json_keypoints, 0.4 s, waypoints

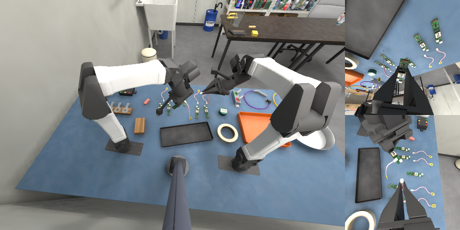R 349 -85 187, -1 64 -76, 92 30 24, 7. L 286 45 138, 34 -20 -92, 69 72 9, 19. Camera -92 11 631, 53 8 -84, 15 -99 0
{"right": {"points": [350.2, -162.4, 278.8, 336.7, -89.1, 183.8, 361.5, -81.1, 190.3]}, "left": {"points": [246.2, 68.9, 248.0, 299.7, 58.6, 139.4, 273.1, 30.7, 135.8]}}

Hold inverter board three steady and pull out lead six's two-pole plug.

{"right": {"points": [353.6, -167.4, 278.8, 343.3, -93.1, 184.6, 361.8, -87.1, 189.4]}, "left": {"points": [256.2, 38.6, 243.7, 301.7, 41.2, 131.7, 292.0, 13.5, 130.9]}}
